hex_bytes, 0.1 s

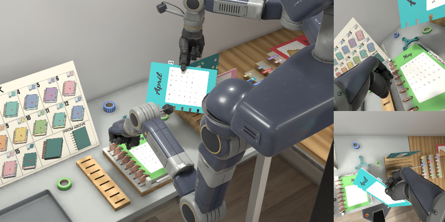R 83 970 1454, -11 82 -56, 10 57 82, 0, tips 15 41 124, 23 53 125, 5 52 125, -10 43 56, -22 41 51. L -85 1142 1256, 0 100 0, 59 0 -81, 0, tips 21 -44 80, 17 -48 125, 6 -44 75, -10 -40 66, -22 -38 60. Base. Camera 2049, 2 62 78, 100 -3 0

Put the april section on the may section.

8247C19028C78938DCFFF7F38017FB800800800800800800800800800800800800800800800800800800FFF800800800800800800800800800800800800800800800800800800
